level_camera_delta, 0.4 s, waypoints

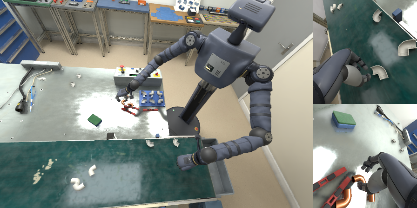R -174 958 653, 0 100 0, -100 0 -6, 34, tips 15 22 124, 23 71 125, 7 71 125, -9 40 66, -22 39 59. L 265 822 144, 22 97 0, 97 -22 10, 4, tips 15 -33 124, 16 -60 126, 6 -44 75, -10 -40 66, -22 -39 59. Base. Camera 1011, 11 83 55, 99 -13 0

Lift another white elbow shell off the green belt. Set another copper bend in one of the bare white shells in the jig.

R496522511500500500499t500500500r500500500l500500499 L487523509500515500501t500500500i499500500m500500499r500500499l500500500 B500500500
